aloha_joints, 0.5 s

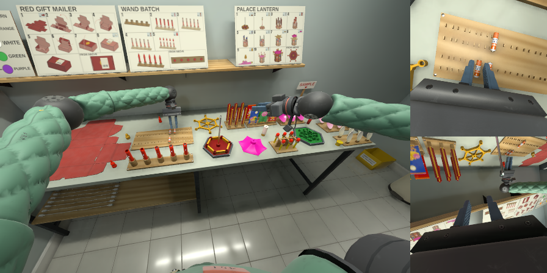R joints 123 87 -123 138 52 -30 42, 650 -331 302, 78 46 -42, -51 86 0, 36. L joints 88 21 -103 66 111 -94 43, 879 80 64, -43 0 -91, 1 100 -1, 21. Torso joints 626. Base. Camera 146 -18 612, 74 -11 -67, -15 -99 0
[1.539, 0.368, -1.794, 1.158, 1.944, -1.648, 0.755, 0.19, 2.141, 1.525, -2.152, 2.407, 0.916, -0.523, 0.738, 0.33, 0.626, 0.000, 0.000, 0.000]

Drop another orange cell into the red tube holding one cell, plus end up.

[1.520, 0.352, -1.797, 1.121, 1.927, -1.643, 0.742, 0.19, 2.140, 1.526, -2.152, 2.406, 0.917, -0.522, 0.737, 0.33, 0.626, 0.000, 0.000, -0.001]
